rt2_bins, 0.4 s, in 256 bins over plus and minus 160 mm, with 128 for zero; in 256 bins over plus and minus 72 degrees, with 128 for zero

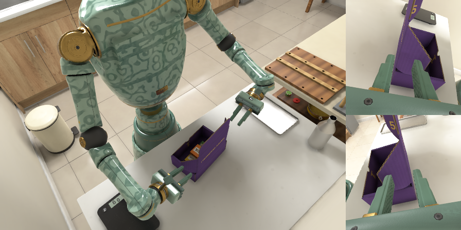R 467 -134 170, -16 91 -37, 99 15 -4, 31. L 414 185 170, 15 -91 -38, -98 -17 4, 28. Base. Camera 801 -361 1001, -54 33 -77, 59 80 -7

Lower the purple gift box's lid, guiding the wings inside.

0 129 129 127 129 128 129 183 129 127 126 127 128 127 189 128 128 128
